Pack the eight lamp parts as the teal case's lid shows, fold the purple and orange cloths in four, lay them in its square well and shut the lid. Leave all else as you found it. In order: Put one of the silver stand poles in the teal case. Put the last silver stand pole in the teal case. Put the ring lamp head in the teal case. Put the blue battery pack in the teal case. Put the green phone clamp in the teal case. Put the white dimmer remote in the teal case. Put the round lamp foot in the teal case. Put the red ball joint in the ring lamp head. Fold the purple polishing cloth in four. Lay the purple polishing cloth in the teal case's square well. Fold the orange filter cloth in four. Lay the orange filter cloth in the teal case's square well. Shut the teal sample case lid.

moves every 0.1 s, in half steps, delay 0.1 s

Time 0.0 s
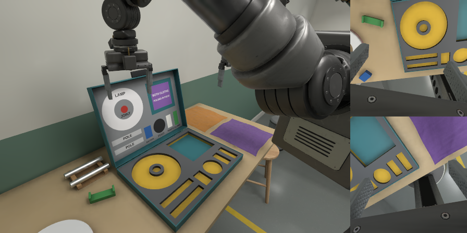C528 R562558434500600500591500542110e621456425 L466550379500600500591500543110e477465319

hold
E490503
E467511
E433522
E400533
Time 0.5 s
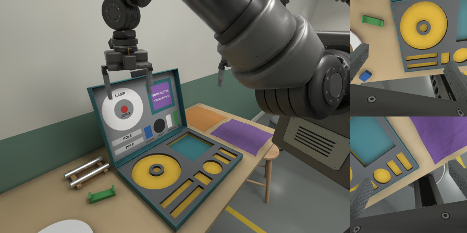C528 R562558434500600500591500542110e621456425 L466550379500600500591500542110e477465319

E376540
E369542
E378539
E404531
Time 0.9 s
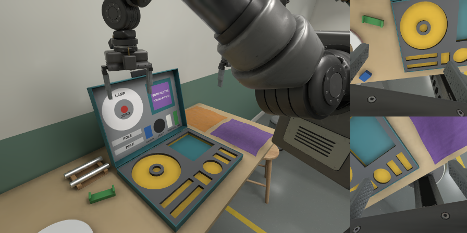C528 R562558434500600500591500542110e621456425 L466550379500600500591500542110e477465319

E439520
hold
hold
hold
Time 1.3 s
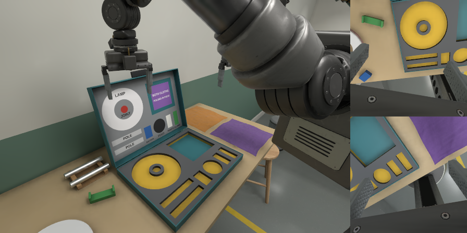C528 R562558434500600500591500542110e621456425 L466550379500600500591500542110e477465319

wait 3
E502500
E515500
E540500
E572500
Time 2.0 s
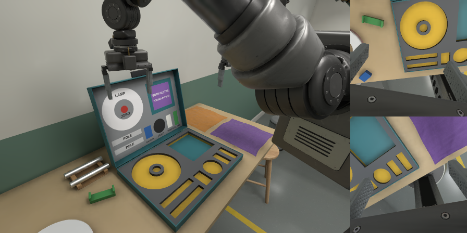C528 R562558434500600500591500542110e621456425 L466550379500600500591500542110e477465319

E604500
E631500
E650500
E659500
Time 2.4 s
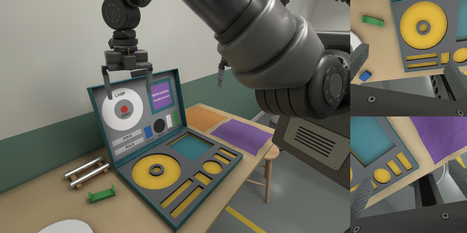C528 R562558434500600500591500542110e621456425 L466550379500600500591500542110e477465319

E656500
E644500
E621500
E590500
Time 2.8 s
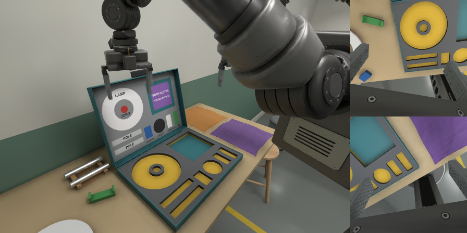C528 R562558434500600500591500542110e621456425 L466550379500600500591500542110e477465319

E554500
hold
hold
hold
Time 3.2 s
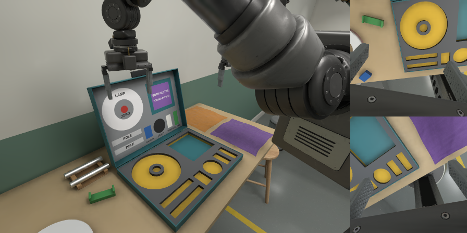C528 R562558434500600500591500542110e621456425 L466550379500600500591500542110e477465319

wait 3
L500498500
R500492500e500492500 L500492500e500492500
R500480500e500480500 L500480500e500480500
R502462500e500464500 L502464500e500464500
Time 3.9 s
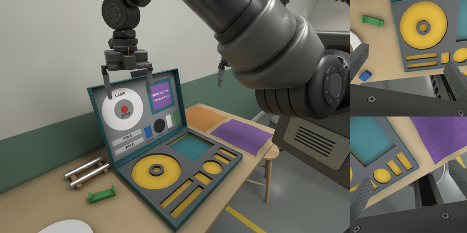C528 R562557434500600500591500542110e621456425 L466550379500600500591500542110e477465319

R502450500e502452498 L502450500e502454500
R502440500e504446496 L502440500e504446500
R500442500e504448498 L502440500e504448500
R500450500e500452500 L500450500e502452500
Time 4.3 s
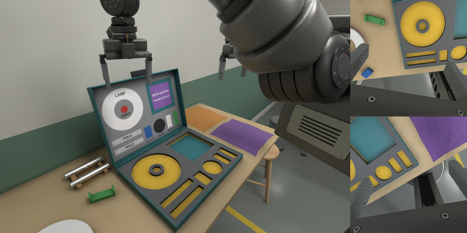C528 R562547434500600500591500542110e621445424 L466540379500600500591500542110e478454319

R500456500e498456502 L500456500e500454500
R500454500e500454500 L500454500e500452500
R500454500e500454500 L500452500e500454500
R502454500e500454500 L502454500e500454500
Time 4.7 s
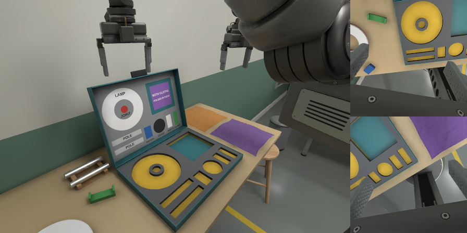C528 R562539434500600500591500542110e621439424 L466532379500600500591500543110e478447319

R502456500e498454500 L502456500e498456500
R502454500e500452500 L502454500e500452500
R500454500e498452500 L500454500e498452500
R500462500e496456504 L500462500e496456500
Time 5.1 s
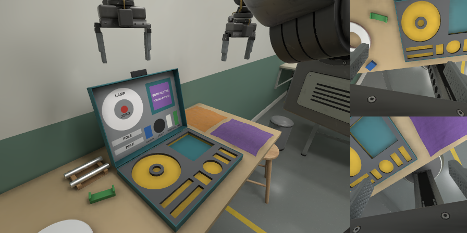C528 R562530434500600500591500542110e621430424 L466523379500600500591500542110e478439319

R500476500e496470504 L500474500e494470500
R500490500
hold
R500498500
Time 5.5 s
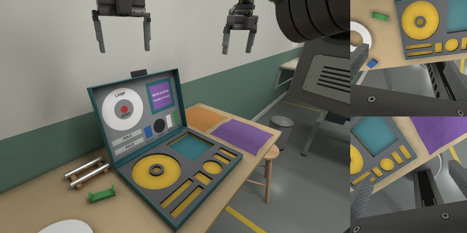C528 R562525434500600500591500542110e621424425 L466518379500600500591500543110e477433319

hold
hold
E499500
E483498
